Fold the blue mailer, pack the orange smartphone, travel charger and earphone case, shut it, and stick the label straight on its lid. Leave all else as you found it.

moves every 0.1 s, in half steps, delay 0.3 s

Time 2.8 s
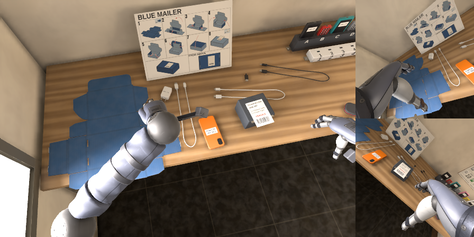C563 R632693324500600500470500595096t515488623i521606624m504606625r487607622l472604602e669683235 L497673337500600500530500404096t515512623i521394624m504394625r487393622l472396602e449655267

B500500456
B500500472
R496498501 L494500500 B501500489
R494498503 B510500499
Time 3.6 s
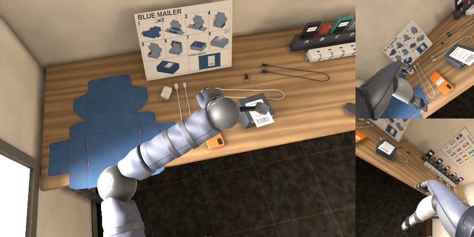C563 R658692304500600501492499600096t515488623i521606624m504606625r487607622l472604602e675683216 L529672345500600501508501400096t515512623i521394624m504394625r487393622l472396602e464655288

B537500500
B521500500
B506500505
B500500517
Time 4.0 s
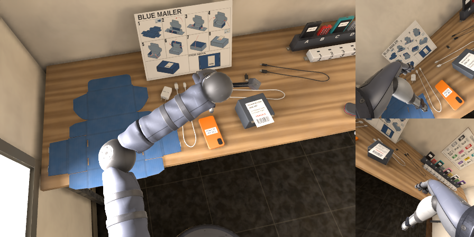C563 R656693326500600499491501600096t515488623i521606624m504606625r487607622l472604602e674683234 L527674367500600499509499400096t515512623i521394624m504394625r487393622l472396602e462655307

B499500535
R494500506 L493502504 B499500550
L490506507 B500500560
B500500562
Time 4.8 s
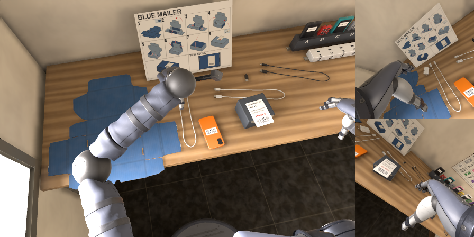C563 R629693349500600500471500596096t515488623i521606624m504606625r487607622l472604602e665683266 L494673362500600500529500404096t515512623i521394624m504394625r487393622l472396602e443655287

R504502499 L504500501
hold
hold
hold
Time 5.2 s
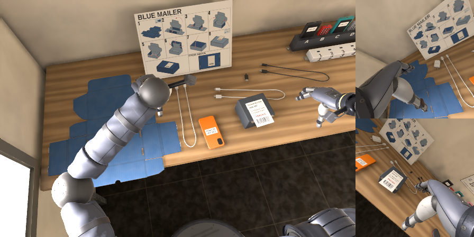C563 R617693356500600500462500593096t515488623i521606624m504606625r487607622l472604602e662683274 L482673357500600500537500407096t515512623i521394624m504394625r487393622l472396602e439655281

hold
hold
hold
hold
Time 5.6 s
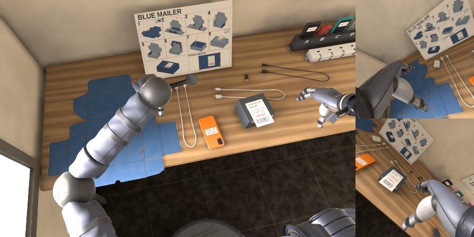C563 R618693356500600500463500593096t515488623i521606624m504606625r487607622l472604602e662683273 L483673357500600500537500407096t515512623i521394624m504394625r487393622l472396602e439655281

Rt511507502i500505498m500502500
Rt543533499i502515493m500510498r499506498l499501499
Rt559563483i504530481m500524494r498514495l496506496
Rt543584463i505528479m500538483r497527485l492513490
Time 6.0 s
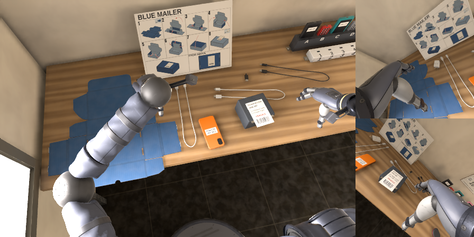C563 R618693356500600500463500593096t515488623i521606624m504606625r487607622l472604602e662683273 L483673357500600500537500407096t515512623i521394624m504394625r487393622l472396602e439655281

Rt498583454i504522479m500533480r496529481l491515487
Rt482552469i502510489m501515489l493512488
Rt485522486i501504496m501507493r498508492l496507492
Rt491506498m500499501r500501498l497504495
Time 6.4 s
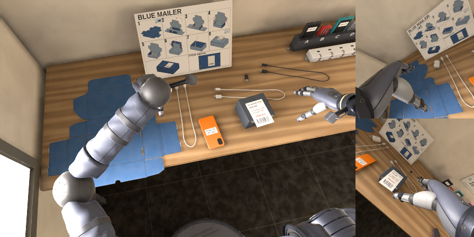C563 R618693356500600500463500593059t580564598i525636606m504641614r485629611l466612597e662683273 L483673357500600500537500407096t515512623i521394624m504394625r487393622l472396602e439655281

Rt493496507i502493507m500466519r501483513l499499500
Rt489489514i502484514m500411511r504430518l503467515
Rt483482515i502478516m501398466r507400483l513428500
Rt479484509i501482511m501434439r506422447l516426465
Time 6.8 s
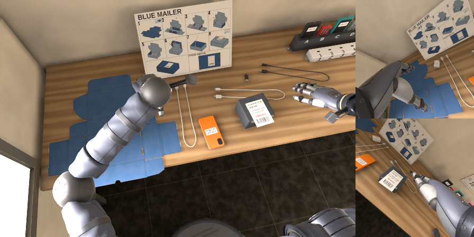C563 R618693356500600500463500593030t559600578i527641600m504648607r483641601l461619590e662683273 L483673357500600500537500407096t515512623i521394624m504394625r487393622l472396602e439655281

Rt485490503i500488506r503469444l506458450
Rt492495501i500491504l506491469
Rt499497501m500500495r500501491
R497500500t500498501r500501497l501501496 L497502500
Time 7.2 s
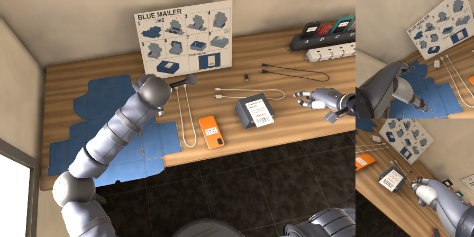C563 R618693356500600500463500593000t537582594i529617618m505540573r490537576l473537576e662683273 L483673357500600500537500407096t515512623i521394624m504394625r487393622l472396602e439655281

R459506509511492506500l501500498 L465516492499502501500
R411514520525482515500t500499500l500500498 L424536485
R384520524529478519500l500501499 L398548481496502501500
R377520525531476520500l500501499 L394548480496504501500
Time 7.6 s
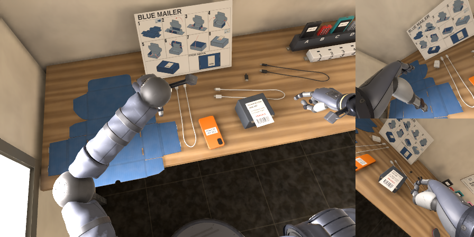C563 R617693356500600501462499593000t533579595i529610621m505540564r490538559l478537556e662684273 L482673357500600500537500407096t515512623i521394624m504394625r487393622l472396602e437656280

R379520525532476519500 L400548480496504501500
R384522524529478519500 L403548480496502501500e450516443
R384524518524482516500 L401546481496502501500
R382524514517486512500e451546547 L397546480496504501500
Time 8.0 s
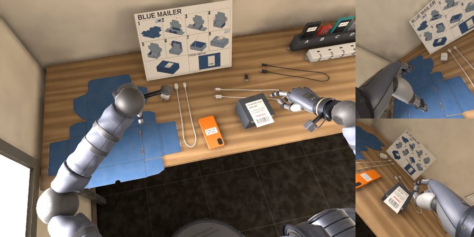C563 R592697362485597521449474582000t533578595i529610621m505540564r490538559l478538555e658688277 L461684353498600497535498406096t515512623i521394624m504394625r487393622l472396602e424663268

R382524508507490504500e433558557 L397550480496504501500
R383526502499494499500 L398548481497502503500
R385526497493500493500 L400548480497502503500
R387526492487502490500 L400546480496504501500
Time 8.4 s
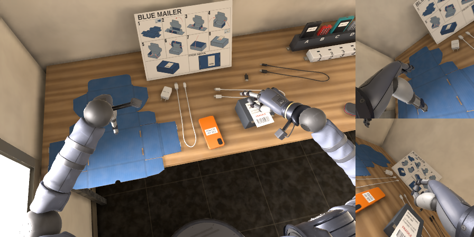C563 R566702367473591532443458571000t533578595i529610621m505540564r490538559l478538555e648697287 L439694348497600494532495406096t515512623i521394624m504394625r487393622l472396602e415666255

R387526490486504488500 L400546480496504501500
R387528490485504487500 L400548480497502503500
R390528490485504487500 L400548480497502503500
R390526490485504487500 L401548481497504503500
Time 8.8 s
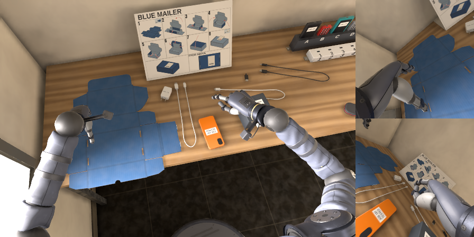C563 R542708365479594525440467573000t533578595i529610621m505540564r490538559l478538555e626707301 L417704344496599491530492405096t515512623i521394624m504394625r487393622l472396602e411669246

R390528490483502488500 L407550484497502503500e497502491
R390528490483502488500 L417556486497502503500
R391530491485504487500 L441564496
R397534491485504487500e396480517 L467576507
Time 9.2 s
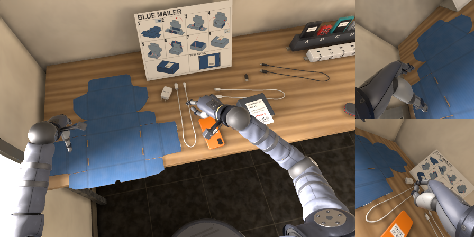C563 R517715363489598513440483578000t533578595i529610621m505540564r490538559l478538555e599710311 L395715340494599488528490404096t515512623i521394624m504394625r487393622l472396602e410671243

R429556502489502491500e443480513 L484554507
R469580514496502496500e486498500 L497520503
R496564513
R504528504
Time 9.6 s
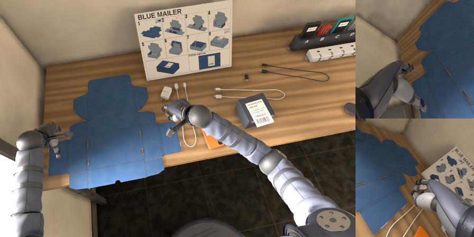C563 R495723361499600501441498580000t533578595i529610621m505540564r490538559l478538555e579706315 L383730339493599487527489404096t515512623i521394624m504394625r487393622l472396602e412675246

hold
hold
R499512499 L500514500
R500526497 L503528497
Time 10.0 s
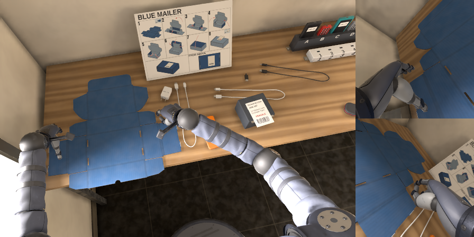C563 R493733363500600500441500581000t533578595i529610621m505540564r490538559l478538555e579707314 L383731340493599487527490404096t515512623i521394624m504394625r487393622l472396602e412675246

R501534496 L504532496
R501530496 L504528496
R500518497 L503518497
hold
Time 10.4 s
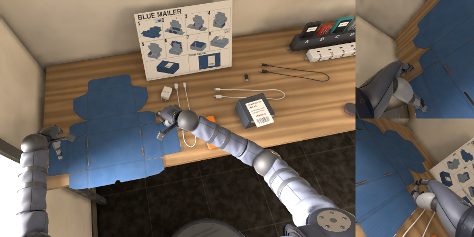C563 R493737362500600500441500581000t533578595i529610621m505540564r490538559l478538555e579709312 L383735339493599487527490404096t515512623i521394624m504394625r487393622l472396602e413677245

hold
hold
hold
R500502500 L500502500
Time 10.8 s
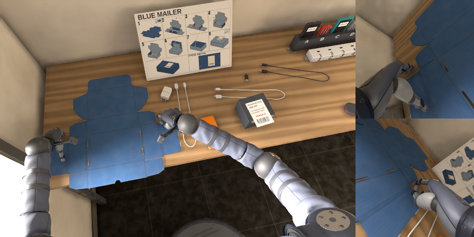C563 R493740362500600500441500581000t533578595i529610621m505540564r490538559l478538555e580710311 L384738339493599487527490404096t515512623i521394624m504394625r487393622l472396602e413678245

R500504500 L500504500
R500504500 L500504500
hold
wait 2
R501502499 L501502499
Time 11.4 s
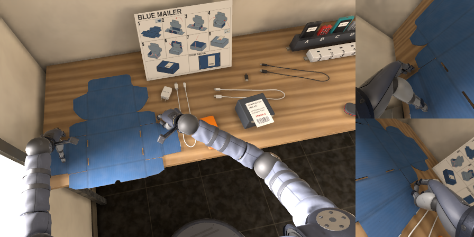C563 R493741362500600500441500581000t533578595i529610621m505540564r490538559l478538555e580710311 L384739339493599487527490404096t515512623i521394624m504394625r487393622l472396602e414678245

R501506499 L500506500
hold
hold
hold
R501504501 L501506499
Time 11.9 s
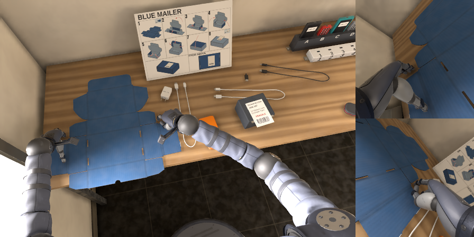C563 R493742362500600500441500581000t533578595i529610621m505540564r490538559l478538555e580710311 L384740339493599487527490404096t515512623i521394624m504394625r487393622l472396602e414679246

R501510504 L501510499
R501510504 L501510499
L501510499
R500504500
Ri499500500
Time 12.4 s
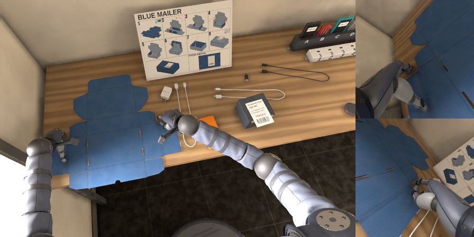C563 R493743362500600501441500581000t533578595i529610621m505540564r490538559l478538555e580710311 L384740339492599488528491404096t515512623i521394624m504394625r487393622l472396602e414679245

R500502500499498499500 L501508499
R496502493 L509506494
R492502483 L516506485m501500501
R493502470i500498501 L520504472
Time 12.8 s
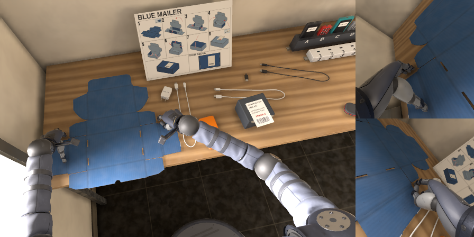C563 R493743362500600501441499581000t533578595i529611621m505540564r490538559l478538555e580711310 L384740339492599489528491404096t515512623i521394624m503394625r487393622l472396602e414679245

R501502458 L521502458m502503501
R509502446i501497501 L519504445
R512502438 L518504435496498499500m501503501
R514502434i501496501 L517504431m500503501
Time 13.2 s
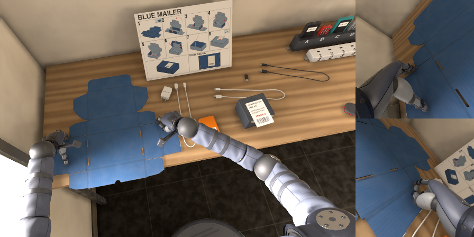C563 R492743357500600501441499581000t533578595i528612621m505540564r490538559l478538555e581713308 L387740335492599489528491404096t515512623i521394624m504391625r487393622l472396602e411679238

R514502437i501497501 L515504432e481482435
R512502446i501497501 L514506442i501502501
R509502461 L511506456m500503500
R503502477 L505506476
